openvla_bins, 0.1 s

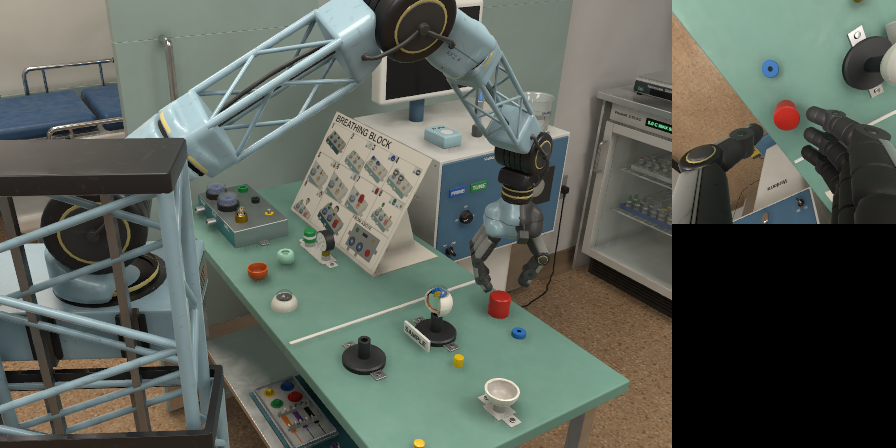R 350 107 1359, -1 89 45, -99 -5 9, 55, tips 0 -40 176, 30 37 178, 0 38 178, -30 37 178. Base. Camera 790, 0 -89 -45

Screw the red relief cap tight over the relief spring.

128 131 128 128 128 128 92 128 128 128 128 128 128 128 128 128 128 128 128 128 128 128
